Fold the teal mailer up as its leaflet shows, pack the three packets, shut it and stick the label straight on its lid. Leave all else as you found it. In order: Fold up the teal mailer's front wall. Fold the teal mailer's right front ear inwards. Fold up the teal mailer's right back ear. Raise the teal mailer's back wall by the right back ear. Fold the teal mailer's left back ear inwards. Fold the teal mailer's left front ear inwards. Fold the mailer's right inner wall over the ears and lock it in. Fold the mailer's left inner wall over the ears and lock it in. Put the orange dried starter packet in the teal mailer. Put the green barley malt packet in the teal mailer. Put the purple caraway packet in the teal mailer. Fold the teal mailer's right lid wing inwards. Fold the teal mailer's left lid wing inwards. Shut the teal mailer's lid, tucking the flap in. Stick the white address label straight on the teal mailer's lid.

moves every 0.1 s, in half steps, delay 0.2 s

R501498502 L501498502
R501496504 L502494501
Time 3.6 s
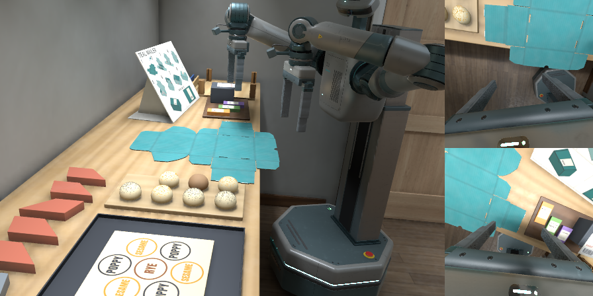C522 R516586622500600500480500598128e521530706 L558590527500600500480500598128e635537494

R503488503e499492496 L502488501e496490501
R503476503e499480498 L503476503e496478501
R502464501e499466496 L501462504e496464501
R501452502e499458496 L501452504e496454501
R501442502e501450496 L501442502e496446501
R501434504e501446496 L502434501e496444501
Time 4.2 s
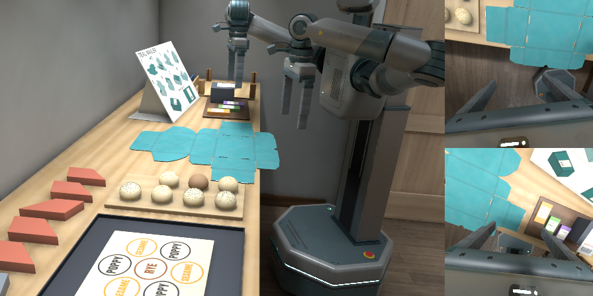C522 R516583622500600500480500598128e522527706 L558587527500600500480500598128e635534494

R503436503e501446496 L502434501e496444501
R503440503e501448496 L503440503e496446501
R502448501e499452496 L501448504e496448501
R501448502e499452496 L501448504e496448501
R501450502e499452496 L501450502e496448499
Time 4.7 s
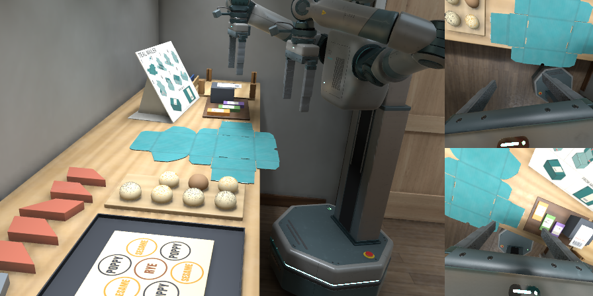C522 R516570622500600500480500598128e522515706 L558574527500600500480500598128e635523494

R501444502e499448496 L501444502e496446501
R503446503e499450498 L503446503e496446501
R503448503e499452498 L503446503e496448501
R503448503e499452496 L503446503e496450501
R501450502e499452496 L501448502e496450499
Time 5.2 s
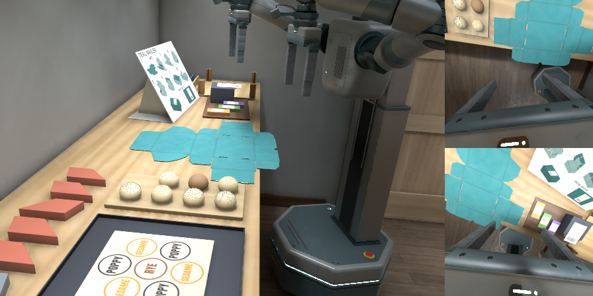C522 R516558622500600500480500598128e522504706 L558563527500600500480500598128e635511494

R501444502e499450496 L501444502e496446501
R501446504e499450496 L501444504e496446501
R503446503e499450496 L503444503e496446501
R503446503e499450496 L503446503e496448501
R503446503e499450496 L503446503e496448501
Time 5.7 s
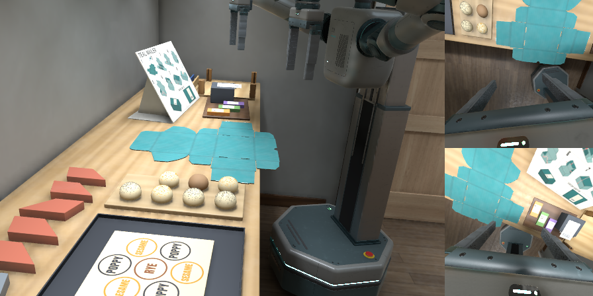C522 R516547622500600500480500598128e522493706 L558552527500600500480500598128e635500494

R501446502e499452496 L501446502e496448501
R501448502e499452496 L501448502e496448501
R501450504e499454496 L501450504e496450499
R503456503e498456499 L503456503e496452499
R503466503e498464499 L503464503e498458499
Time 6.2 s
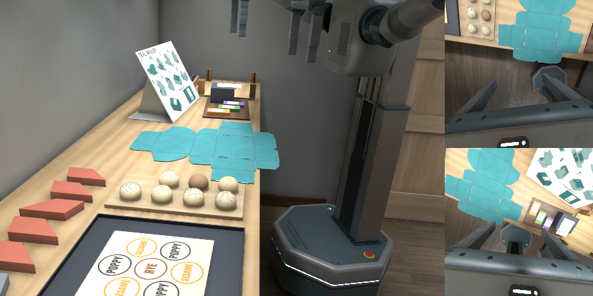C522 R516536622500600500480500598128e522482706 L558541527500600500480500598128e635489494

R503478503e497476497 L503476503e498472499
hold
hold
L501496502
hold
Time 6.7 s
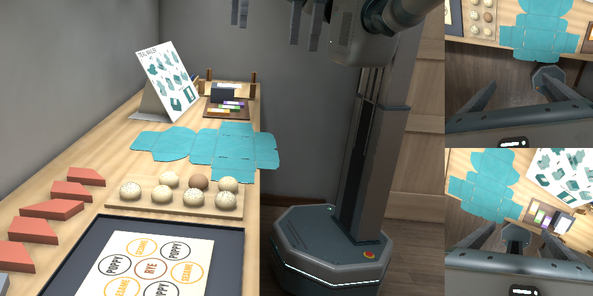C522 R516530622500600500480500598128e521474706 L558535527500600500480500598128e635481494

hold
hold
B500501499
B500507498
B499515495
B499523492
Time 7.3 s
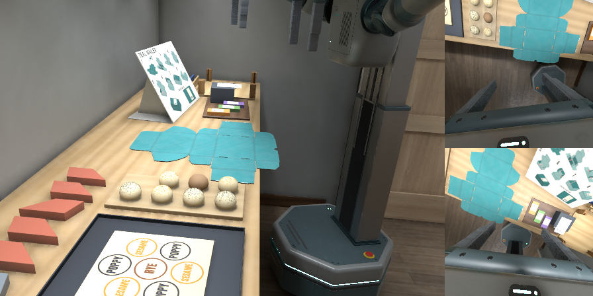C522 R516530622500600500480500598128e521474706 L558534527500600500480500598128e635481494

B499531490
B498538488
B498544485
B498549483
B498554481
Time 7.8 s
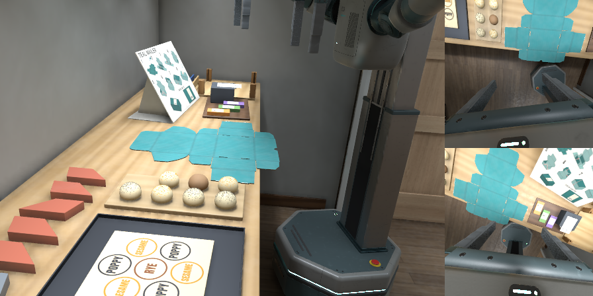C522 R519530611500600500484500599128e526474697 L557534515500600500484500599128e633481481

R501498502 B498558480
B498562479
B498564479
B498564478
B498563478
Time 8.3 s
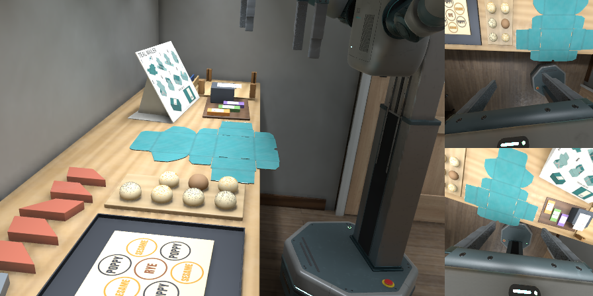C522 R522530591500600500491500600128e536474676 L553534492500600500491500600128e627481454

B498562479
B498559480
B498556481
B498552482
B498546484
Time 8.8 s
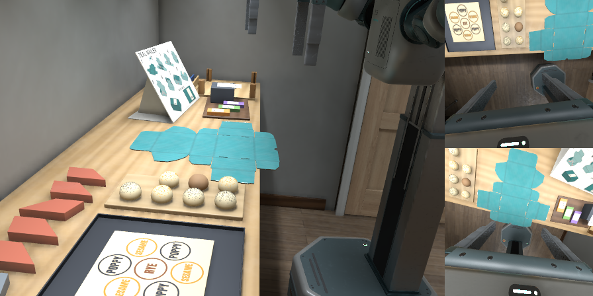C522 R524530568500600500499500600128e545474653 L547534468500600500499500600128e617481423

B498540486
B499533489
B499526491
B499518494
B499510496
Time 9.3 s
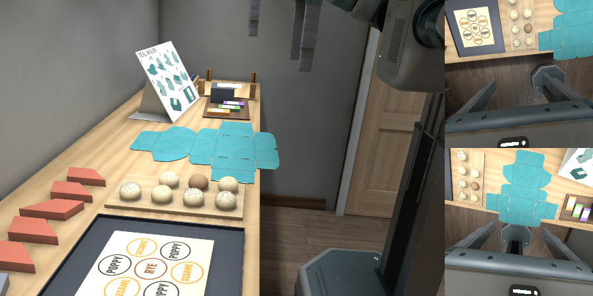C522 R525530553500600500504500600128e550474636 L543534451500600500504500600128e609481402

hold
hold
hold
hold
hold
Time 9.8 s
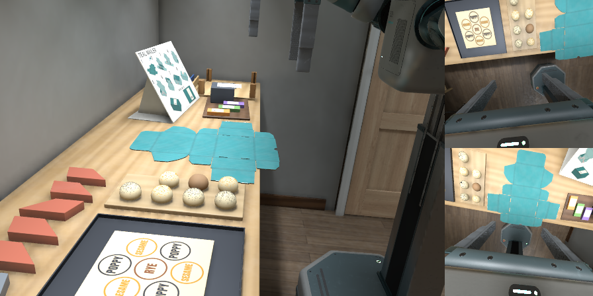C522 R525530552500600500505500600128e551474632 L542534450500600500505500600128e607481398

R509522503500514500500 L491522532501500502500
R514546510498528501500 L478544572
R519566519498538501500 L468560602499500504500
R517572522498540501500 L464564609499500504500e424474544
R520572519499542502500 L466566607500500506500e423478549
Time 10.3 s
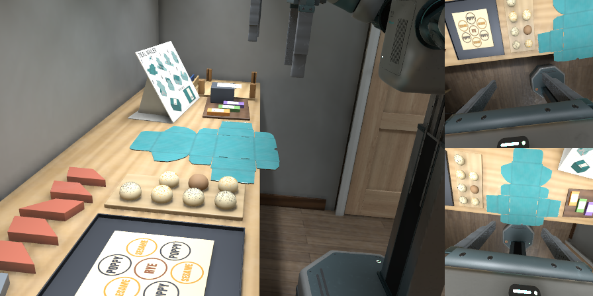C522 R526534552500600500515500599128e551475633 L539539456499600500505500600128e605480399

R524570516499542502493 L467568602502500506500e420480554
R524570516499542502500 L468568602502500506500
R524570518498540501495 L467568604502500506500
R521570521498540501500 L468568606502500506500
R522572523498542501494 L466568607502500506500
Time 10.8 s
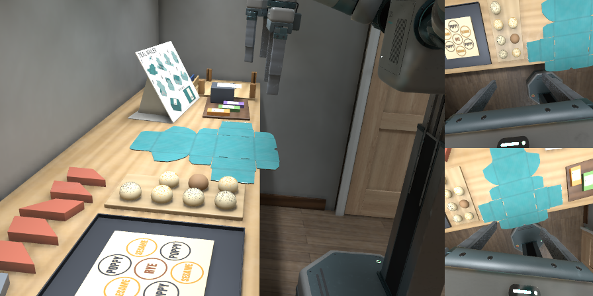C522 R530549555498600499542501591121e550481639 L532552476497600499505501600128e588475410

R522570525498542501500e498528520 L466568607502500506500e411506579
R525570521498542501495 L467568604502500506500e413510585
R526570523498540501500 L467566604502500508500e417514590
R526570523499540502494 L467566602
R527570525499540502500 L467566604502500506500
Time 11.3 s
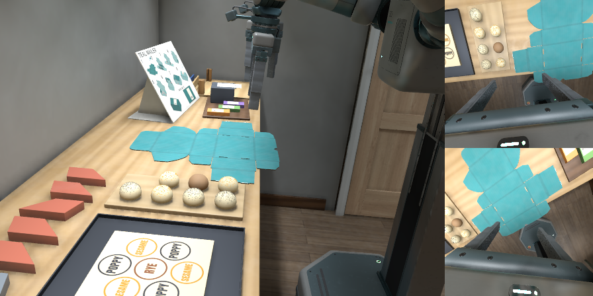C522 R534566560498600499570503571105e550488644 L524569500493600500505501600128e568475427

R527570525498542501495 L465568603502500506500
R527570527498542501500 L465568605500502506500
R529572527498542501496 L467568604500500506500e436538605
R529572525501540502500 L468570602502500506500
R527572525501542502500 L469576595502500506500
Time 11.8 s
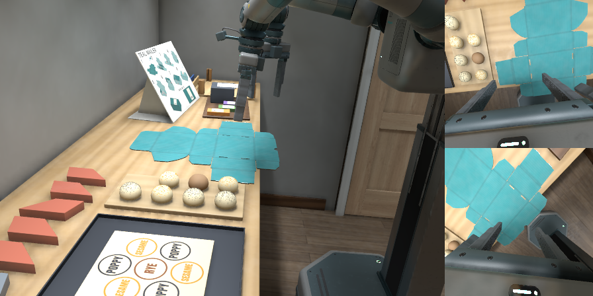C522 R540582565496600499589504546090e550496648 L516584523489599500505501600128e552481447

R524572524499542502500 L473588577502500506500
R520576523498542501500e503550516 L479602561e464572574
R515576521498540501500 L488612537
R512578517498540501500 L495614518
R509582514499534502500 L501602504
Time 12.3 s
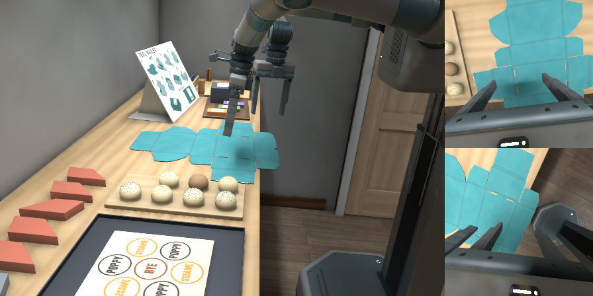C522 R544598570495600500599505516090e550506651 L510603540487599500505500600128e542493468

R505584511501528502500 L502586499
R502578508 L502560499e495544512
R503568503500508500500 L502540499e496530514
R502544501 L502528499e497518511
L502524499e498520507
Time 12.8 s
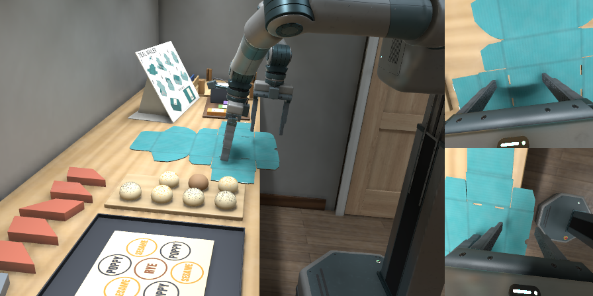C522 R545616573495600501600505495090e550519652 L510623542486599501505500600128e539508473

L502526499
hold
hold
hold
hold
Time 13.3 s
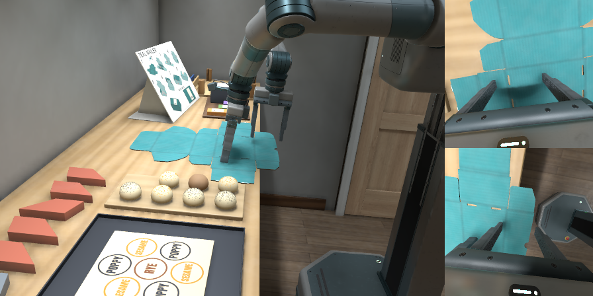C522 R546620573494600500600506495090e551523652 L510623542486599501505500600128e538509474

hold
hold
hold
R498496501
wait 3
R500510500
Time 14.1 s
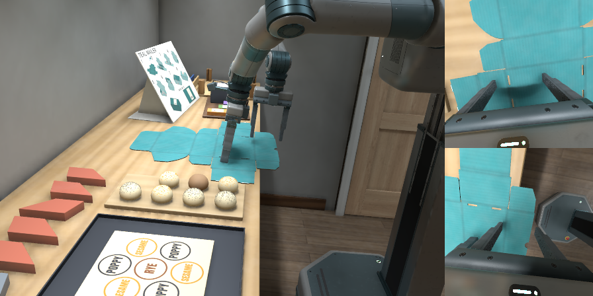C522 R546620573494600500600506495090e551523652 L510623542486599501505500600128e538509474

R500518500
R499526498
R497526497500498500500
R493518498
R489508499
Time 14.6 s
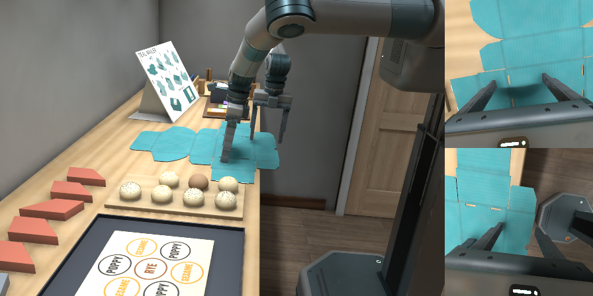C522 R545622573494600500600506495090e551524652 L510623542486599501505500600128e538509474

R485502500
R484502501
R486500502
R490498501
R492494500
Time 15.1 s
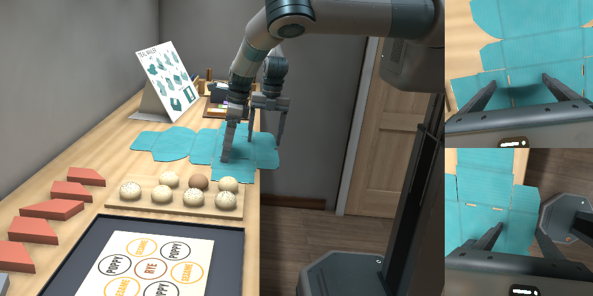C522 R544624573494600500600506496090e551526651 L510623542486599501505500600128e538509474

R492488500
R492482500
R492474500
R489468499e497470503
R485460498
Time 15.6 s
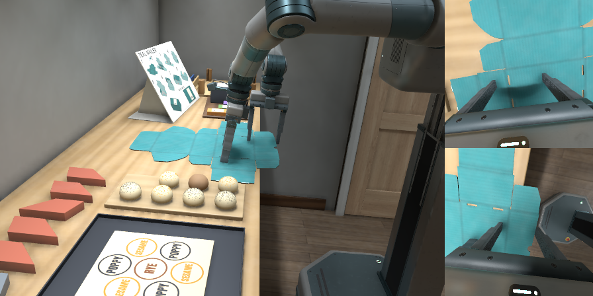C522 R543623573495600501600505496091e551525651 L509623542486599501505500600128e538509474

R479458500
R473454500
R468456499
R463460501499502502483
R456470507493502504500
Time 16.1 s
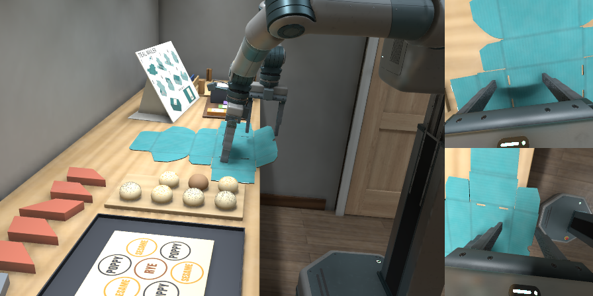C522 R541615573495600501600505496091e550519652 L509623542486599501504500600128e538509474

R446482515487502504482
R442490524480500504500
R441494526476500503491
R442496528476498503500
R442502528476500503494
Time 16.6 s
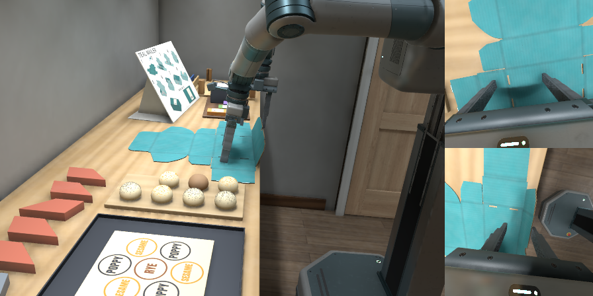C522 R532610575495600492600505495057e552516657 L509623542486599501504500600128e538509474

R443510526480500502500
R446520523484500503500
R457538515e506524506
R471550509
R486544502
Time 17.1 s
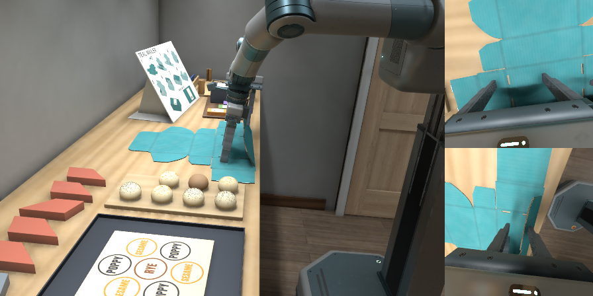C522 R520611580494597477600505495051e558520669 L509623542486599501504500600128e538509474

hold
hold
hold
hold
hold
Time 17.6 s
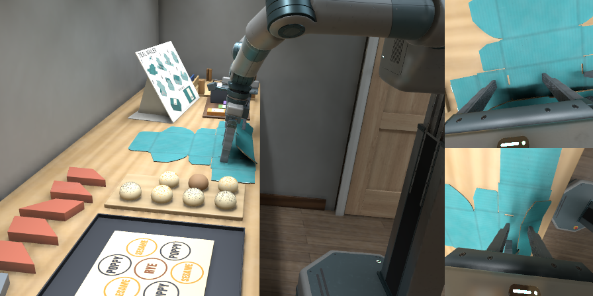C522 R518615581494597476600505495051e558523668 L509623542485599501504500600128e538509474

hold
hold
R501518502
hold
hold
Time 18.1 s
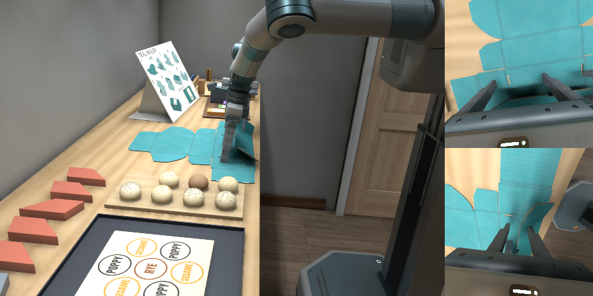C522 R518616581494597476600505495050e558523668 L509623542486599501504500600128e538509474

hold
hold
hold
hold
hold
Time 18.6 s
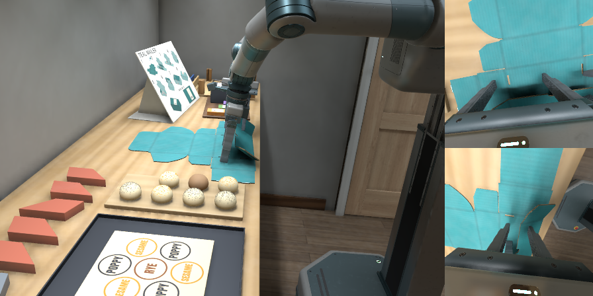C522 R517616581494597476600505495050e558523668 L509623542486599501504500600128e538509474

hold
hold
R522488504500498513496
R544466507501496523490
R565468514501496531500
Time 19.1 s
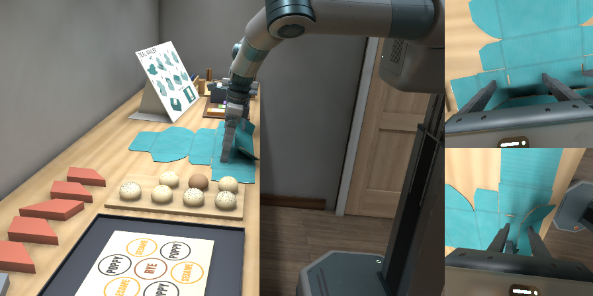C522 R518616581493597476600506495050e558523668 L509623542486599501504500600128e538509474

R574488521501496531495
R567518534499498525500
R553538549500500519500
R539542565
R524534572501500502500e551510558
